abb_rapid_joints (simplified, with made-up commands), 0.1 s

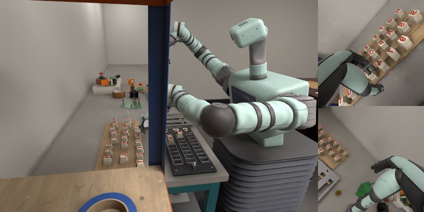R joints 140 105 -85 113 132 -104 71, 468 -339 323, 0 0 -100, 100 0 0, 81, tips 13 -10 103, 18 89 104, 3 90 105. L joints 103 38 -76 101 85 -99 119, 567 -12 70, 1 -3 -100, -100 2 -1, 34, tips 12 -16 105, 18 -62 105, 3 -63 106. Torso joints 139. Base. Camera 637 689 470, -14 -92 -37, -99 15 2
T_ROB_R: MoveAbsJ [139.5,105.1,-85.1,113.0,132.2,-104.3,71.4], v10, fine, tool0;
T_ROB_R: g_MoveTo 80.6;
T_ROB_R: Set_thumb [12.6,-10.3,103.3];
T_ROB_R: Set_index [17.8,89.0,104.3];
T_ROB_R: Set_middle [3.4,89.6,105.3];
T_ROB_L: MoveAbsJ [103.0,38.2,-76.2,101.5,85.0,-99.0,118.7], v10, fine, tool0;
T_ROB_L: g_MoveTo 33.8;
T_ROB_L: Set_thumb [12.2,-16.1,104.6];
T_ROB_L: Set_index [18.0,-62.1,105.2];
T_ROB_L: Set_middle [3.4,-62.8,105.8];
Set_torso [138.5];
Set_base [0.0,0.0,0.0];

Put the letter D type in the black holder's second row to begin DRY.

T_ROB_L: MoveAbsJ [101.1,35.9,-73.9,87.0,80.3,-91.7,104.4], v600, fine, tool0;
T_ROB_L: g_MoveTo 33.9;
T_ROB_L: Set_thumb [12.4,-16.1,104.6];
T_ROB_L: Set_index [18.0,-61.8,105.2];
T_ROB_L: Set_middle [3.4,-62.5,105.7];
